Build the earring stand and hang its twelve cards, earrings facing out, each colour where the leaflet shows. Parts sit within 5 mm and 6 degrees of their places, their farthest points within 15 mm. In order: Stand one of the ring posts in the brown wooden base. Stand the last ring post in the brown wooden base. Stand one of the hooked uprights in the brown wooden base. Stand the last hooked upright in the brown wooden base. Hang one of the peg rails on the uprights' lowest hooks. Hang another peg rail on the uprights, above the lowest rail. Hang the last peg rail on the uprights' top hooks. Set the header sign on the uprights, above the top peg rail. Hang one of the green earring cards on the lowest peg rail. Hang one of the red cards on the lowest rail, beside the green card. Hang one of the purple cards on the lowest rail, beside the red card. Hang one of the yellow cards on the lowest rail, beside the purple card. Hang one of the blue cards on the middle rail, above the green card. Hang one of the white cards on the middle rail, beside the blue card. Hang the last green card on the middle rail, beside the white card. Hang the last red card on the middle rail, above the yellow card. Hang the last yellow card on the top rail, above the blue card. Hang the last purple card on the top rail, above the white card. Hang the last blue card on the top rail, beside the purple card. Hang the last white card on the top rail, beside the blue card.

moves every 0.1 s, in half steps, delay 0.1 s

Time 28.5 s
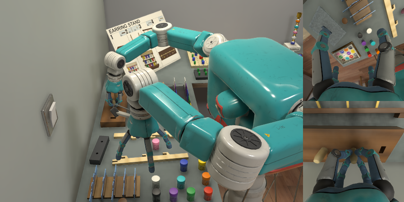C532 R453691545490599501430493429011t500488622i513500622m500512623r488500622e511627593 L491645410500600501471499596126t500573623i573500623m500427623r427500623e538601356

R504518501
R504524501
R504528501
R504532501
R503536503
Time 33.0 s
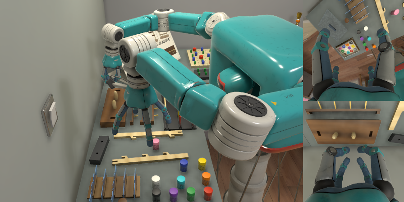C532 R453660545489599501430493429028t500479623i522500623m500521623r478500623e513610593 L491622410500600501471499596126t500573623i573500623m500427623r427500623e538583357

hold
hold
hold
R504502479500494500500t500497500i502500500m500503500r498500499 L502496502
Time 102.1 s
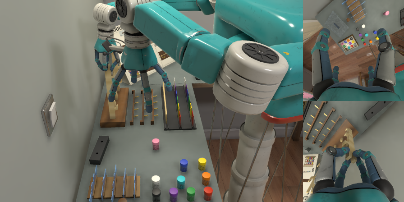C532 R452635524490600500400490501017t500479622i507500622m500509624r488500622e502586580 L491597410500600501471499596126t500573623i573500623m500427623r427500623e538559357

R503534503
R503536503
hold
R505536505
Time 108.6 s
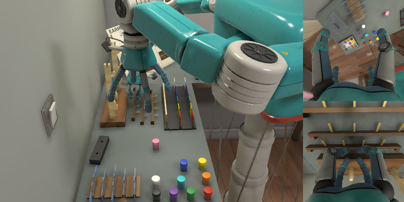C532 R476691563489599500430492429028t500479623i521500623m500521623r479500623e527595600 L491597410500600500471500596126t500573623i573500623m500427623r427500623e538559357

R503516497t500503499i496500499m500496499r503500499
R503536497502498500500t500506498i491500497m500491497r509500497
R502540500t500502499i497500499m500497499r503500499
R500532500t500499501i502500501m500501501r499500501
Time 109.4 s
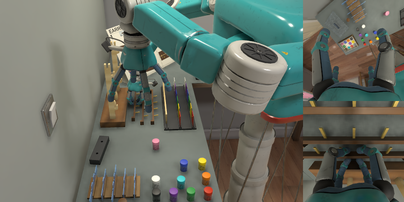C532 R476700562489599501430493429025t500481623i519500623m500519623r481500623e526601597 L491597410500600500471500596126t500573623i573500623m500427623r427500623e538559357

hold
Rt500504500i496500500m500496500r504500500
Rt500505500i495500500r505500500
Rt500505500i495500500m500495500r505500500
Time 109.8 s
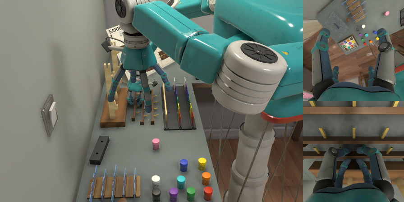C532 R476700562489599501430493429023t500482623i519500623m500518623r482500623e526602597 L491597410500600500471500596126t500573623i573500623m500427623r427500623e538559357

Rt500505500i494500500m500495500r505500500
Rt500505500i494500500m500495500r505500500
Rt500505500i494500500m500495500r506500500
Rt500501499i497500499m500498499r503500499
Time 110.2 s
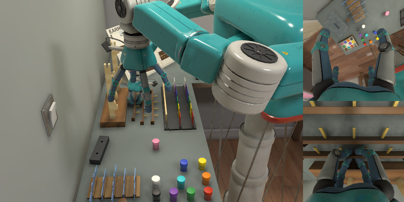C532 R476700562489599501430493429013t500487624i513500624m500514624r486500624e526601597 L491597410500600500471500596126t500573623i573500623m500427623r427500623e538559357

Rt500510494i485500491m500485491r516500491
Rt500519487i473500480m500473480r528500479
Rt500524482i467500472m500467473r533500472
Rt500523483m500469475
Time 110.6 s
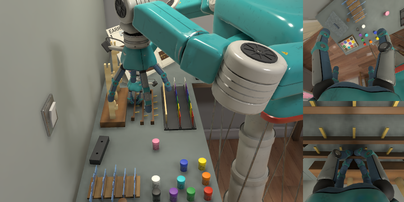C532 R476700562489599501430493429009t500489622i511500623m500511622r489500622e526601597 L491597410500600500471500596126t500573623i573500623m500427623r427500623e538559357

Rt500522485r531500475
R502494502
R502478502t500521485
R500456500
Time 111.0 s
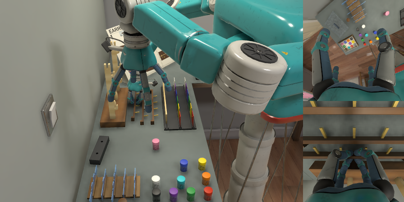C532 R477700563489599501430493429008t500490622i511500623m500511622r489500622e526601597 L491597410500600500471500596126t500573623i573500623m500427623r427500623e538559357

R496432493500500498500
R491416486499500496500
R482412475499500494500
R475418469500502490500
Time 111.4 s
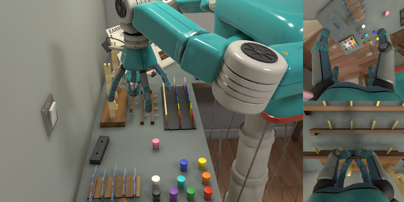C532 R474683560492600500430494429008t500490622i511500623m500511622r489500622e525592600 L491597410500600500471500596126t500573623i573500623m500427623r427500623e538559357

R465434471500502490500
R461456480498500492500
R461476490499500496500
R465490497e475504481
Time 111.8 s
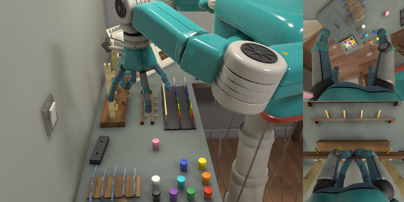C532 R467673555498600500429498429008t500490622i511500623m500511622r489500622e521590597 L491597410500600500471500596126t500573623i573500623m500427623r427500623e538559357

R477496499
R492498500
hold
hold
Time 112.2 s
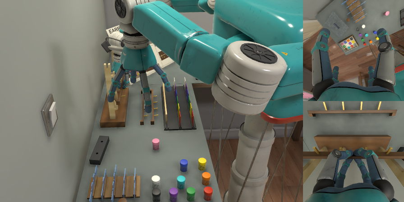C532 R463673555498600500429498429008t500490622i511500623m500511622r489500622e517590595 L491597410500600500471499596126t500573623i573500623m500427623r427500623e538559357

hold
R490500500
R477502499502500500500
R473506498
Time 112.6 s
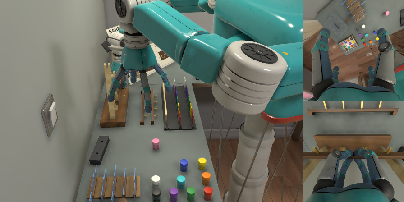C532 R462673555498600500429498429008t500490622i511500623m500511622r489500622e517591594 L491597410500600500471499596126t500573623i573500623m500427623r427500623e538559357

R479510498
R487514499
R496516499
R500518500
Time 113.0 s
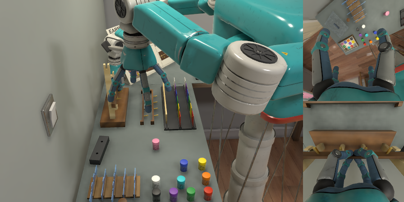C532 R457676554498600501429499429008t500490622i511500623m500511622r489500622e514594591 L491597410500600500471500596126t500573623i573500623m500427623r427500623e538559357

R502516500
R502510502
hold
hold
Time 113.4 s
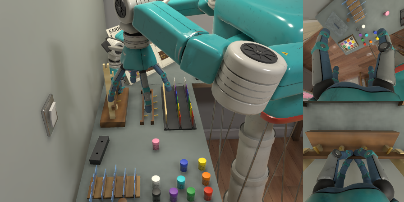C532 R457680554498600500429499429008t500490622i511500623m500511622r489500622e514596590 L491597410500600500471500596126t500573623i573500623m500427623r427500623e538559357

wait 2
Rt500516490i474500481m500476483r525500482
R502496500t500506497i490500495m500491495r509500495
Rt500499500i501500500m500501500r499500500
Rt500498500i502500500m500502500r498500500
Rt500497500i503500500m500503500r497500500
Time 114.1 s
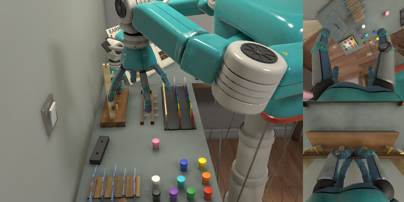C532 R458680554498600501429499430012t500487623i513500623m500513622r487500623e514596590 L491597410500600500471500596126t500573623i573500623m500427623r427500623e538559357

Rt500496500i504500500m500504500r496500500
Rt500492500i509500500m500508500r492500500
Rt500492500i509500500m500508501r492500500
Rt500495500i506500500m500505501r495500500
Ri502500500
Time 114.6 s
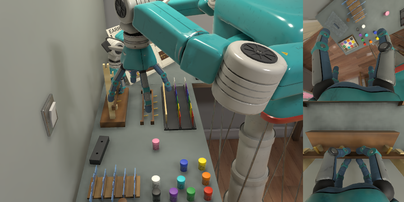C532 R458680554498600501429499430025t500480623i519500623m500519622r481500623e514596590 L491597410500600500471500596126t500573623i573500623m500427623r427500623e538559357

hold
R502490502
R502482502
R502464502
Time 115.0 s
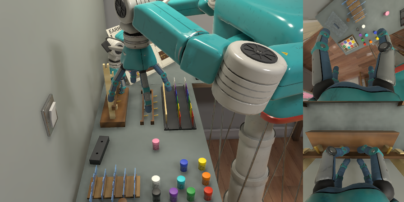C532 R458679554498600501429499429030t500478623i521500623m500522623r479500623e514596590 L491597410500600500471500596126t500573623i573500623m500427623r427500623e538559357

R506452499
R520456500500500502500
R539470502499500506500
R564496503500500508500t500500501
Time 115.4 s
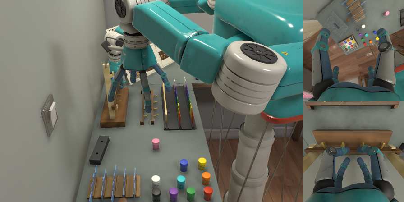C532 R459671554497600501429499429030t500478623i521500623m500522623r479500623e516591593 L491597410500600500471500596126t500573623i573500623m500427623r427500623e538559357

R580520503500500508500
R582544503499500506500
R577560504499500506500
R564568503499498506500
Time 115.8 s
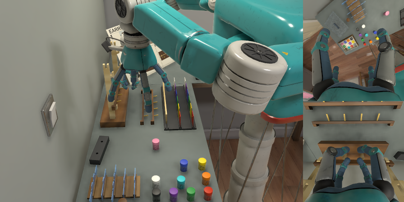C532 R474675555491600501429494429030t500478623i521500623m500522623r479500623e524588600 L491597410500600500471500596126t500573623i573500623m500427623r427500623e538559357

R552566503499498504500
R541554501499500504500
R529538502
R515518501
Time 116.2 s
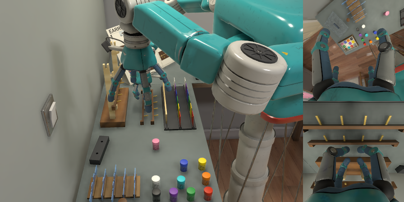C532 R485689556487599500430491429030t500478624i521500623m500522623r479500623e529594602 L491597410500600500471500596126t500573623i573500623m500427623r427500623e538559357

hold
R500498500
hold
R500500500t500501500m500499500
R498510498t500505498i495500498m500494498r505500498
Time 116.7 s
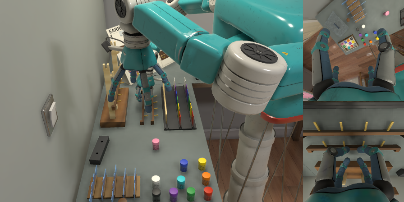C532 R487691556487599500430491429030t500478624i521500623m500522623r479500623e530596602 L491597410500600500471500596126t500573623i573500623m500427623r427500623e538559357

R494522499502500500500t500502500i499500500m500498500r501500500
R494524499t500504498i495500498m500495498r505500498
R498522498t500499501i501500501m500501501r499500501
R502522500
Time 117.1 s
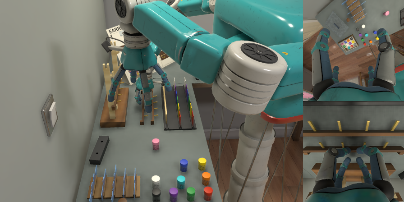C532 R486696555487599501430492429023t500481623i519500622m500519622r481500622e529599600 L491597410500600500471500596126t500573623i573500623m500427623r427500623e538559357

R504522499t500498501e496512493
R502512502
hold
R500498500
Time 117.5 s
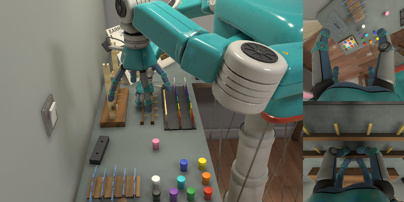C532 R486700555487599501430492429025t500480623i520500623m500519623r480500623e528601599 L491597410500600500471500596126t500573623i573500623m500427623r427500623e538559357

hold
Rt500505500i496500500m500496500r504500500
Rm500495500
Rt500505500i495500500m500495500r505500500
Rt500506500i495500500m500494500r505500500
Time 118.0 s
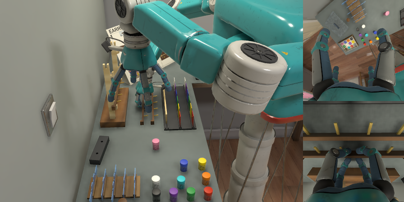C532 R486700555487599501430492429019t500484623i517500623m500516623r483500623e528602599 L491597410500600500471500596126t500573623i573500623m500427623r427500623e538559357

Rt500505500i495500500m500494500r505500500
Rt500506500i495500500m500494500r505500500
Rt500502499i499500500m500498499r501500500
Rt500511494i486500492m500484491r514500492
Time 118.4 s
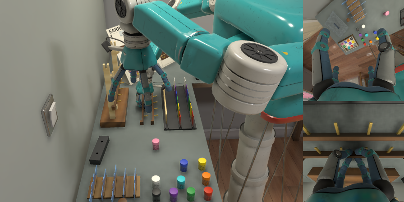C532 R486700555487599501430492429012t500488625i513500624m500513625r486500624e528602599 L491597410500600500471500596126t500573623i573500623m500427623r427500623e538559357

Rt500520487i474500482m500472480r526500482
Rt500525481i467500473m500465471r533500472
Rt500524482m500467472r531500474
Rt500523483m500468474r531500476
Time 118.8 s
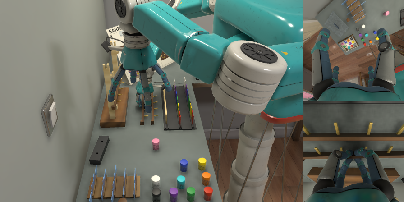C532 R486700555487599501430492429007t500490623i511500622m500511623r489500622e528602599 L491597410500600500471500596126t500573623i573500623m500427623r427500623e538559357

R502494502i469500475m500468473
R502478502
R500458500
R496434501
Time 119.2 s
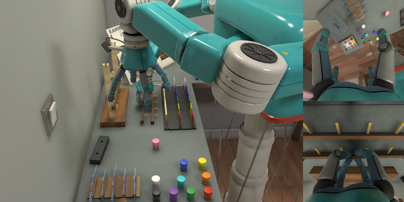C532 R486697555487599501430492429007t500490622i511500622m500511623r489500622e529600599 L491597410500600500471500596126t500573623i573500623m500427623r427500623e538559357

R492416500500500498500
R482406500499500496500
R473406500499500494500
R465406501
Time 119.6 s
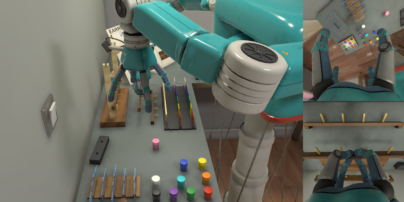C532 R483680555489599501430493429007t500490622i511500622m500511623r489500622e528590602 L491597410500600500471500596126t500573623i573500623m500427623r427500623e538559357

R463408500499500496500
R459410499501502494500
R455416499501502494500
R451432502499502494500
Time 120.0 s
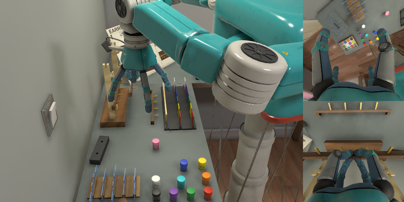C532 R474661555493600501429495430007t500490622i511500622m500511623r489500622e526580602 L491597410500600500471500596126t500573623i573500623m500427623r427500623e538559357

R451454502499500494500
R455476499
R461490500
R478496501
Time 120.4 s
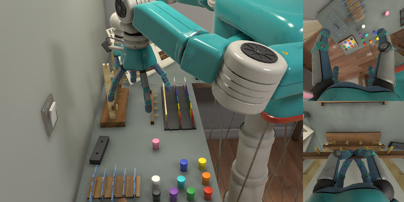C532 R464653555496600500429497430007t500490622i511500622m500511623r489500622e521579599 L491597410500600500471500596126t500573623i573500623m500427623r427500623e538559357

hold
hold
R502498500
R498498500
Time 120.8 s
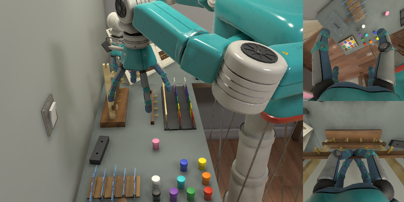C532 R462653555496600500429497430007t500490622i511500622m500511623r489500622e519580598 L491597410500600500471500596126t500573623i573500623m500427623r427500623e538559357

R490502500500502500500
R480504500
R478508501500502500500
R482512502500502500500
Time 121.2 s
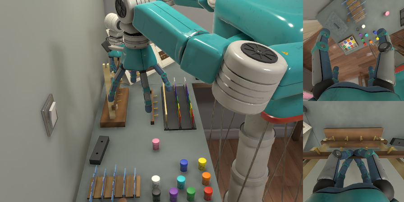C532 R458654555496600500428498431007t500490622i511500622m500511623r489500622e517582596 L491597410500600500471500596126t500573623i573500623m500427623r427500623e538559357

R490516502
R496518501
R500518500
R502516500
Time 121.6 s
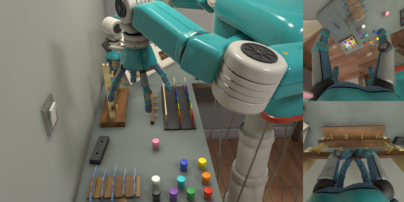C532 R457658555497600500428498431007t500490622i511500622m500511623r489500622e516585595 L491597410500600500471500596126t500573623i573500623m500427623r427500623e538559357

R502510500
hold
R502500502
hold
Rt500517489i475500482m500474482r524500484
Rt500506497i490500495m500490495r509500496
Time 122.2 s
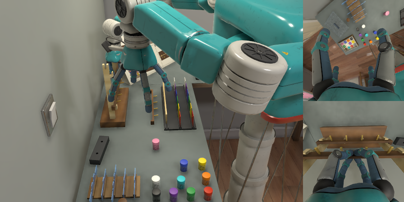C532 R457660555496600500428497431007t500490622i511500622m500511623r489500622e516585594 L491597410500600500471499596126t500573623i573500623m500427623r427500623e538559357

R502498500t500499500i501500500m500501500r499500500
Rt500498500i502500500m500502500r498500500
Rt500497500i503500500m500503500r497500500
Rt500496500i504500500m500504500r496500500
